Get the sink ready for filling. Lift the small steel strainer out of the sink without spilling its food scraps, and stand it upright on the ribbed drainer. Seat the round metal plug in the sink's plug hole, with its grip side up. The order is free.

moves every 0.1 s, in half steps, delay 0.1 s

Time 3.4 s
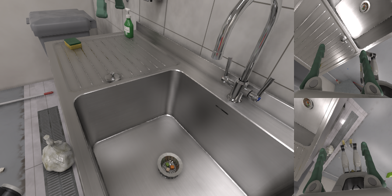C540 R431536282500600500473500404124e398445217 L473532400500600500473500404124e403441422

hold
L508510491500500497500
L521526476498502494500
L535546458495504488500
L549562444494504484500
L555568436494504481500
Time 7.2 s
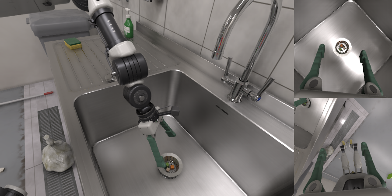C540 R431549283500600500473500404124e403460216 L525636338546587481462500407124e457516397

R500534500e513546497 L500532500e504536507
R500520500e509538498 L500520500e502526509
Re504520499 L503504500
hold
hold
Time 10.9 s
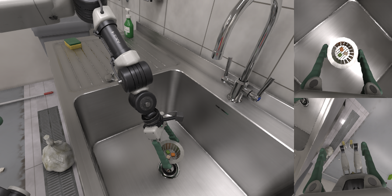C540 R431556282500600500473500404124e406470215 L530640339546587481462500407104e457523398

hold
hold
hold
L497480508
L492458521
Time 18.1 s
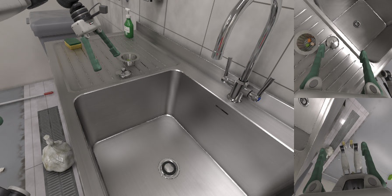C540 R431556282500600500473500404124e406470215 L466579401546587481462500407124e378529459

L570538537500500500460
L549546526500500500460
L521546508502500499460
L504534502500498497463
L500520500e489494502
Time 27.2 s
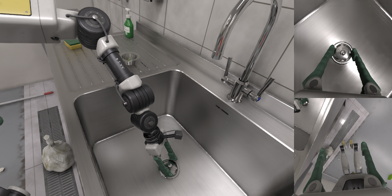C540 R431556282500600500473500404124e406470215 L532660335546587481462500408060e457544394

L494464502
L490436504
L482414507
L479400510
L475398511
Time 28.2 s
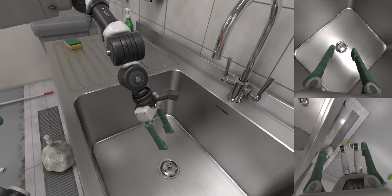C540 R431556282500600500473500404124e406470215 L522617340547586481462500408060e451519411

L472398511e474454528
L474400512e476458524
L475404511
L481420509
L487442506
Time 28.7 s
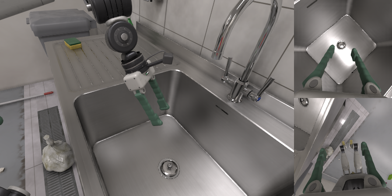C540 R431556282500600500473500404124e406470215 L515591342547586480462500408060e444507419

L491466502
hold
hold
hold
hold
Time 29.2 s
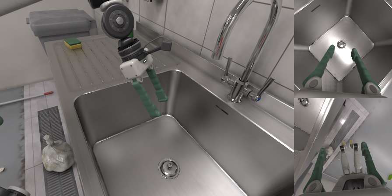C540 R431556282500600500473500404124e406470215 L513585343546587481462500408060e442503420

hold
hold
hold
hold
hold
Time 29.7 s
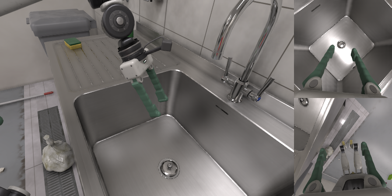C540 R431556282500600500473500404124e406470215 L513585343546587481462500408060e442503420

done
